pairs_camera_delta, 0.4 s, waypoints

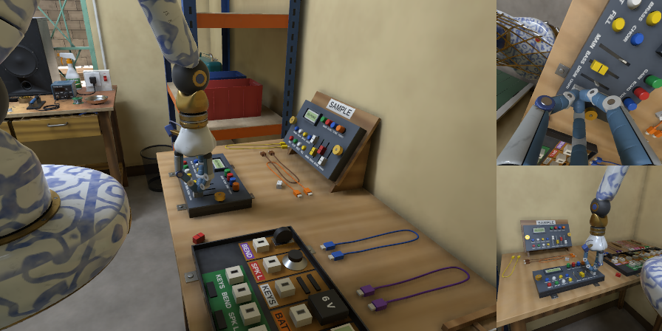R -117 47 749, -1 90 44, 94 -14 30, 0, tips 0 -7 147, 7 4 147, -6 4 147. Base. Camera 426, 1 -90 -43

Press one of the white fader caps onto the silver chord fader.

position x=+0 y=+7 z=+3 rotation rx=+0.0 ry=+4.0 rz=+1.8 thumb thumb_x=+0 thumb_y=+10 thumb_z=-5 index index_x=-12 index_y=-7 index_z=-8 middle middle_x=+13 middle_y=-8 middle_z=-8 | base forward=+0 left=+0 turn_left=+0.0
